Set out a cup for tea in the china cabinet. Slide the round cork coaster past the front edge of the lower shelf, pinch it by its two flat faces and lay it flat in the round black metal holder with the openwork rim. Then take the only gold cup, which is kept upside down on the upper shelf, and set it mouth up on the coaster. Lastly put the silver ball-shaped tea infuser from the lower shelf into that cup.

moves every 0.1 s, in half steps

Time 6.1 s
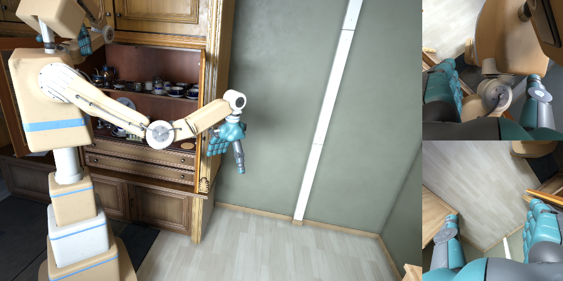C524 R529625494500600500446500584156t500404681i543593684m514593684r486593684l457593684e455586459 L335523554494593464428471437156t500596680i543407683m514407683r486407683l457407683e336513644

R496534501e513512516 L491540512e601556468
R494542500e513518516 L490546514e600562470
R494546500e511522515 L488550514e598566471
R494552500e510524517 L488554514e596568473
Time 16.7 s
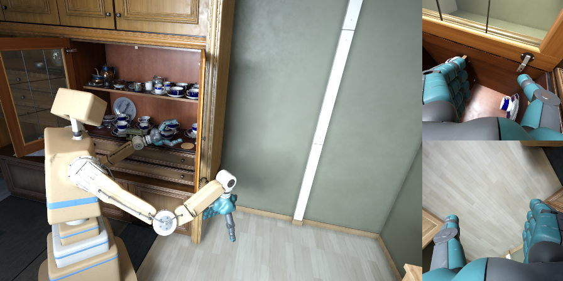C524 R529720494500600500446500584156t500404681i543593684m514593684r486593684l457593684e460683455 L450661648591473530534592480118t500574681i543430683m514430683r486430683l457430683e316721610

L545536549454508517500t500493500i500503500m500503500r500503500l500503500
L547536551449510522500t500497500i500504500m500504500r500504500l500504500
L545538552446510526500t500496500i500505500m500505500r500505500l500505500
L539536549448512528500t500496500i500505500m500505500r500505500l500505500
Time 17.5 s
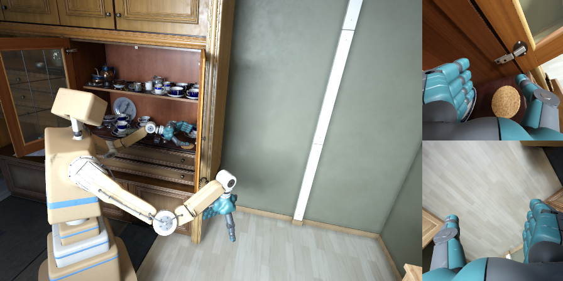C524 R529720494500600500446500584156t500404681i543593684m514593684r486593684l457593684e460683454 L469678667596526512495556417102t500567681i543439683m514439683r486439683l457439683e332698636

L505538530452516527500t500496500i500504500m500504500r500504500l500504500
L500540523463510526500t500496500
L500536515478504523500t500496500
L498526508490500516500t500498500i500501500m500501500r500501500l500501500
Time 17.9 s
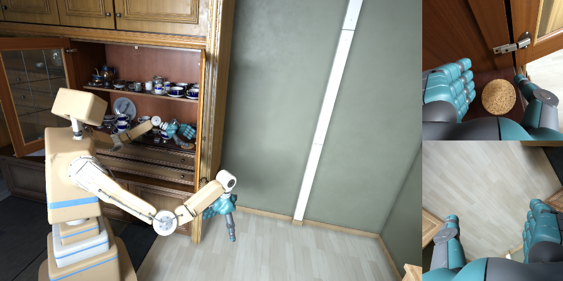C524 R529720494500600500446500584156t500404681i543593684m514593684r486593684l457593684e460683454 L470686672589545494479529406095t500563681i543442683m514442683r486442683l457442683e340689640

L497512503t500494500i500503500m500503500r500503500l500503500
Lt500497500i500501500m500501500r500501500l500501500
L495500503500500500500t500496500i500502500m500502500r500502500l500502500
Lt500499500i500499500m500499500r500499500l500499500
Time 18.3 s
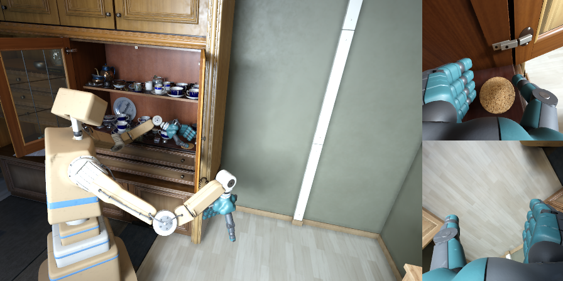C524 R529720494500600500446500584156t500404681i543593684m514593684r486593684l457593684e460683454 L470687672588548493478526406090t500560681i543444683m514444683r486444683l457444683e341688640

hold
Lt500501500
hold
L497500503
L497502503
L497502503
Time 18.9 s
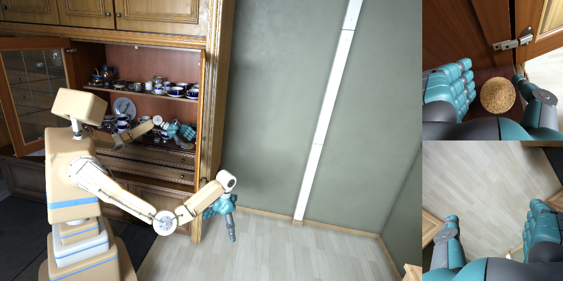C524 R529720494500600500446500584156t500404681i543593684m514593684r486593684l457593684e460683454 L471688672588548493478526406091t500560681i543443683m514443683r486443683l457443683e342688640

hold
hold
L499502506499500506500
L502504509495500511500
L504512509494500515500
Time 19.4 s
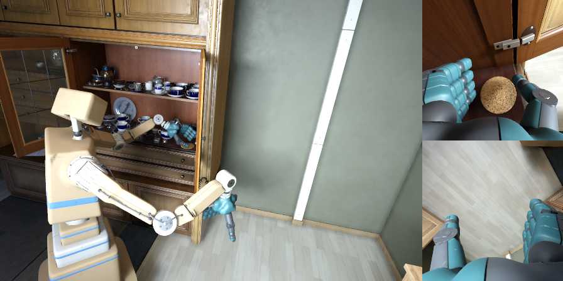C524 R529720494500600500446500584156t500404681i543593684m514593684r486593684l457593684e460683454 L471688673586551492477524406091t500560681i543443683m514443683r486443683l457443683e344686641

L500520506496500516500
L495516495
L491510485500500502500
L489506479
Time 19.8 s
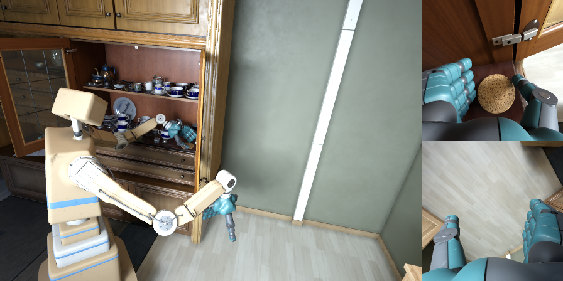C524 R529720494500600500446500584156t500404681i543593684m514593684r486593684l457593684e460683454 L472691672582557490475520405091t500560681i543443683m514443683r486443683l457443683e347685640

L490504475502500499500
L490510473511500499500
L492516473519500499500
L492518473525500498500
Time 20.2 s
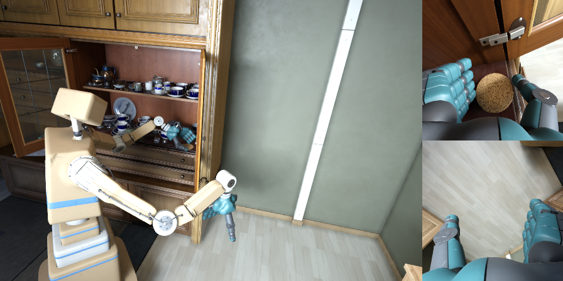C524 R529720494500600500446500584156t500404681i543593684m514593684r486593684l457593684e460683454 L470693666582557495475528408091t500560681i543443683m514443683r486443683l457443683e344691638

L492520475528500497500t500502500i500499500m500499500r500499500l500498500
L490520475526500496500
L492518475523500498500i500499500m500499500r500499500
L493514480517500498500l500498500
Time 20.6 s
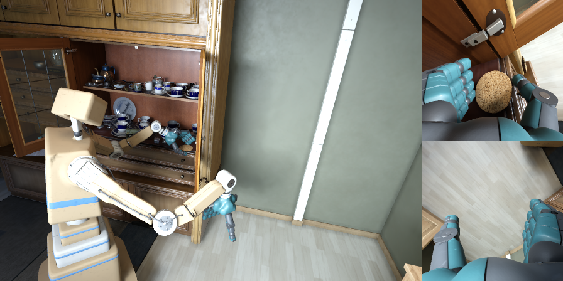C524 R529720494500600500446500584156t500404681i543593684m514593684r486593684l457593684e460683454 L469696660583555507476547415093t500561681i543442683m514442683r486442683l457442683e342700631

L494508484511500499500t500498500i500502500m500502500r500502500l500502500
L494506490509500498500t500497500
L495502495506500500500t500495500
L495502497504500499500i500502500m500502500r500502500l500502500
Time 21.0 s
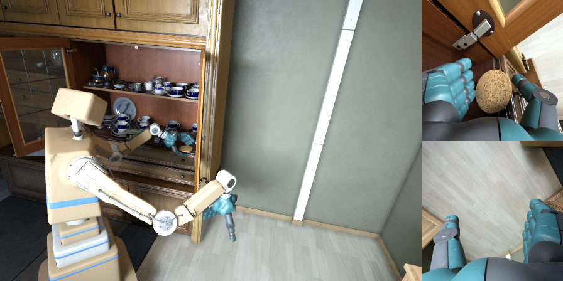C524 R529720494500600500446500584156t500404681i543593684m514593684r486593684l457593684e460683454 L469697657583554511476553419091t500559681i543443683m514443683r486443683l457443683e341703628

L495500495504500499500t500496500i500503500m500503500r500503500l500503500
L495502495506500500500t500495500i500504500m500504500r500504500l500503500
L495502497506500500500t500494500i500504500m500504500r500504500l500504500
L495502497506500500500t500494499i500504500m500504500r500504500l500504500
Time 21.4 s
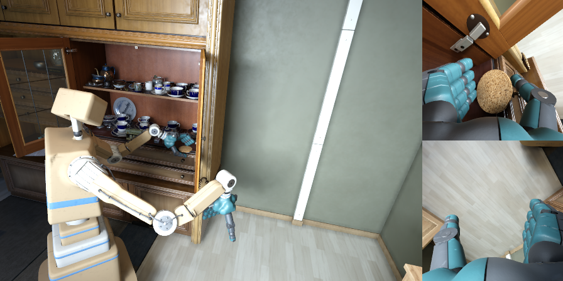C524 R529720494500600500446500584156t500404681i543593684m514593684r486593684l457593684e460683454 L468698656583554513476557422083t500555681i543446683m514446683r486446683l457446683e341705626

L495502495506500500500t500493499i500505500m500505500r500505500l500505500
L495502495508500500500t500492499i500505500m500505500r500505500l500505500
L495502497508500502500t500492500i500506500m500506500r500506500l500506500
L495502497508500502500t500491500i500506500m500506500r500506500l500506500
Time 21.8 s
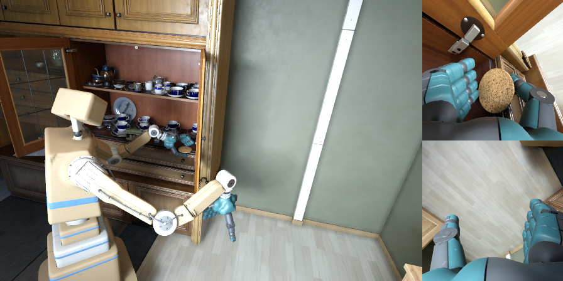C524 R529720494500600500446500584156t500404681i543593684m514593684r486593684l457593684e460683454 L468698654583553516475561425070t500548680i543451683m514451683r486451683l457451683e342707624

L495500495508500500500t500491500i500507500m500507500r500507500l500507500
L493496496513500497500t500490499i500507500m500507500r500507500l500507500
L490490498518498494500t500490498i500508499m500508499r500508499l500508499
L486490497520498493500t500490498i500508499m500508499r500508499l500508499
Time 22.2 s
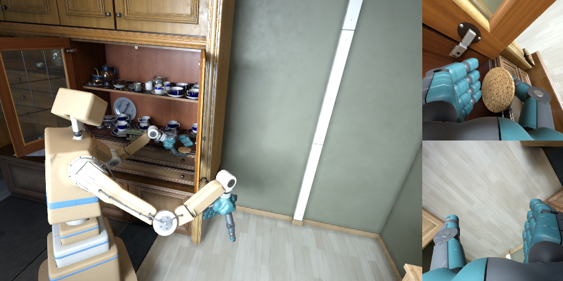C524 R529720494500600500446500584156t500404681i543593684m514593684r486593684l457593684e460683454 L467697653584550521476569431053t500538679i543459683m514459683r486459683l457459683e342709621

L484492496521498491500t500503501i500502500m500502500r500502500l500502500
L484496496521498491500
L485498494521496491500t500504502i500501501m500501501r500501501l500501501
L485502494521496491500t500499500i500500501m500500501r500500501l500500501
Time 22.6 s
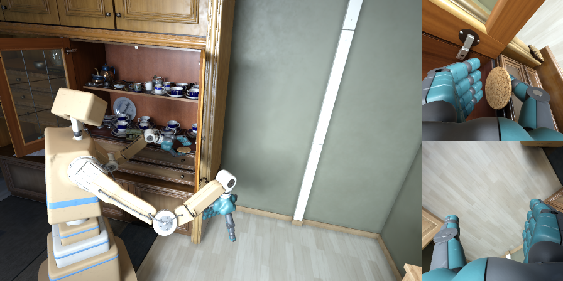C524 R529720494500600500446500584156t500404681i543593684m514593684r486593684l457593684e460683454 L465695651586542529481579441050t500538680i543462683m514462683r486462683l457462683e338715614

L485504494522498493500t500498500i500502500m500502500r500502500l500502500
L484504496520498493500t500499500i500501500m500501500r500501500l500501500
L487504495521496491500t500495499i500503499m500503499r500503499l500503499
L486506497521496491500t500498500i500502500m500502500r500502500l500502500
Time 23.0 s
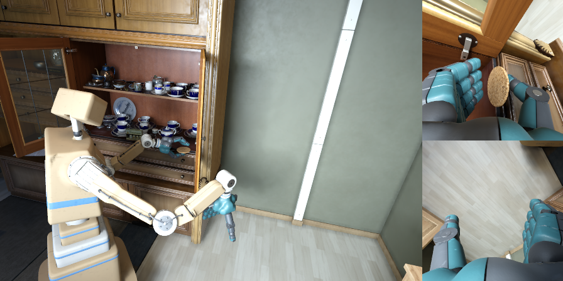C524 R529720494500600500446500584156t500404681i543593684m514593684r486593684l457593684e460683455 L462695650587532536486588454049t500538680i543463684m514463684r486463684l457463684e335721605

L486506497521498491500t500496500i500505500m500505500r500505500l500505500
L486508497520498493500t500496500
L486510497520496493500i500505500m500505500r500505500l500505500
L486508497521496491500t500496500i500505500m500505500r500505500l500505500
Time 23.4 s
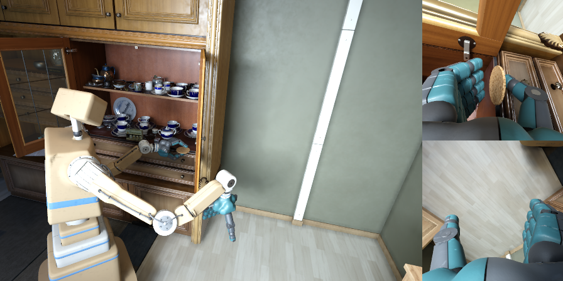C524 R529720494500600500446500584156t500404681i543593684m514593684r486593684l457593684e460683455 L460696648588520543493595471039t500534680i543469683m514469683r486469683l457469683e332726595

L486508497523498491500t500496501i500505500m500505500r500505500l500505500
L488508499522498493500i500505500m500505500r500505500l500505500
L488508499520498493500t500496500i500505500m500505500r500505500l500505500
L488510499521498491500t500495500i500505500m500505500r500505500l500505500
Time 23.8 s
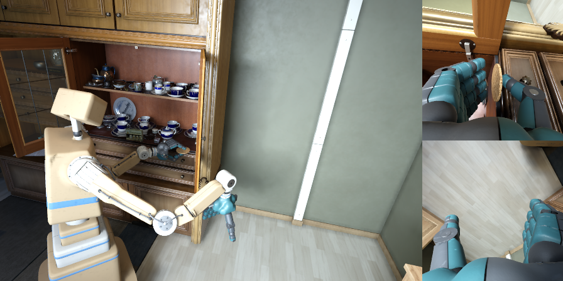C524 R529720494500600500446500584156t500404681i543593684m514593684r486593684l457593684e460683455 L458697647588508547499599487030t500530680i543475683m514475683r486475683l457475683e328729587

L488510499521498491500t500495500i500505500m500505500r500505500l500505500
L489510501518498492500t500495500i500505500m500505500r500505500l500505500
L489510501516498494500t500495500i500504500m500504500r500504500l500504500
L494506500511498497500t500495500
